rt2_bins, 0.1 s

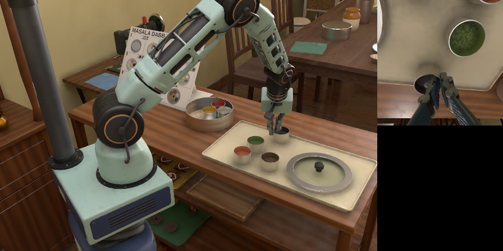R 607 81 903, 24 26 -94, -72 69 0, 5. Base. Camera -225 -736 1617, 44 74 -51, 84 -54 -6

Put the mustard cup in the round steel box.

0 128 128 133 128 128 128 255 128 128 128
